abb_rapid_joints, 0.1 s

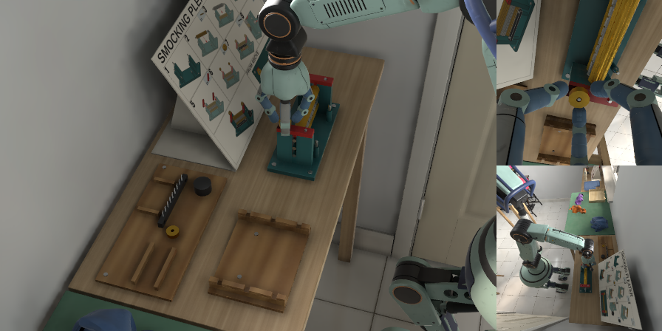R joints 3 4 99 1 64 -170, 445 -21 111, 0 0 -100, -97 24 0, 30, tips 0 -23 146, 20 12 146, -20 12 147. Torso joints 81. Base. Camera 171 927 1051, 24 -64 -73, -95 -31 -4
MoveAbsJ [3.0,4.1,99.1,0.8,64.0,-169.6], vmax, fine, tool0;
g_MoveTo 30.5;
Set_thumb [0.0,-23.1,146.2];
Set_index [20.4,11.7,146.1];
Set_middle [-20.0,11.5,146.5];
Set_torso [81.1];
Set_base [0.0,0.0,0.0];

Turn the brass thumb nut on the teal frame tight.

MoveAbsJ [3.0,4.0,99.2,0.8,63.9,-169.4], vmax, fine, tool0;
g_MoveTo 25.5;
Set_thumb [0.0,-19.1,146.2];
Set_index [17.4,9.7,146.1];
Set_middle [-16.0,9.5,146.5];
Set_base [-0.2,0.0,0.0];
